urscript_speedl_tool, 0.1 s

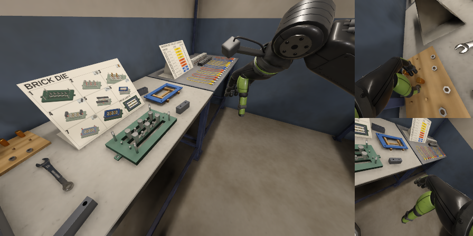R 184 211 350, 0 100 0, 0 0 100, 96, tips 15 -12 123, 21 106 124, 4 106 125, -13 107 122, -28 104 102. L -701 373 277, 0 100 0, -22 0 -98, 34, tips 15 -22 124, 24 -71 126, 6 -71 125, -10 -40 66, -22 -39 59. Base. Camera 441, 0 62 78, 100 0 0

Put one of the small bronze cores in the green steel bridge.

speedl(in_tool([0.000, 0.000, 0.000, 0.00, 0.00, 0.00]), a=5) # right
rq_move(0) # right
set_thumb([0.000, 0.000, 0.000]) # right
set_index([0.000, 0.000, 0.000]) # right
set_middle([0.000, 0.000, 0.000]) # right
set_ring([0.000, 0.000, 0.000]) # right
set_little([0.000, 0.000, 0.000]) # right
speedl(in_tool([0.000, 0.002, 0.049, 0.00, 0.00, 0.00]), a=5) # left
rq_move(165) # left
set_thumb([0.000, 0.000, 0.000]) # left
set_index([0.000, 0.000, 0.000]) # left
set_middle([0.000, 0.000, 0.000]) # left
set_ring([0.000, 0.000, 0.000]) # left
set_little([0.000, 0.000, 0.000]) # left
set_base([0.000, 0.000, 0.00])
